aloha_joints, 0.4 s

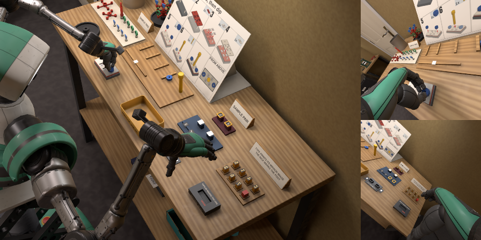R joints -50 77 108 112 96 -98 10, 363 -472 262, 0 0 -100, 100 0 0, 96, tips 15 -12 123, 21 106 124, 4 106 125, -13 107 122, -28 104 102. L joints 136 44 -125 120 71 -82 112, 510 189 47, 0 1 -100, -79 -61 0, 5, tips 16 -37 123, 23 -57 124, 6 -57 124, -10 -40 59, -21 -40 53. Torso joints 179. Base. Camera -129 -1064 1292, 41 52 -75, 79 -61 1
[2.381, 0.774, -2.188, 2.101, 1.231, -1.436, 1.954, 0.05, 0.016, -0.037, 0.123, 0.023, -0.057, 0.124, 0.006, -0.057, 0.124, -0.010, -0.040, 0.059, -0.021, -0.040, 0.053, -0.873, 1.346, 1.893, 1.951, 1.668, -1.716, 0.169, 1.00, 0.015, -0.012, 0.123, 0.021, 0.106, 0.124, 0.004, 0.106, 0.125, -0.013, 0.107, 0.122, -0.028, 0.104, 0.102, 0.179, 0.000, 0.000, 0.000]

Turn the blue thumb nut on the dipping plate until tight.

[2.354, 1.102, -2.184, 2.149, 1.217, -0.929, 0.933, 0.01, 0.016, -0.040, 0.122, 0.023, -0.057, 0.124, 0.006, -0.056, 0.123, -0.010, -0.042, 0.056, -0.021, -0.041, 0.052, -0.873, 1.354, 1.896, 1.944, 1.666, -1.720, 0.170, 1.00, 0.015, -0.012, 0.123, 0.021, 0.106, 0.124, 0.004, 0.106, 0.125, -0.013, 0.107, 0.122, -0.028, 0.104, 0.102, 0.178, 0.000, 0.000, 0.000]
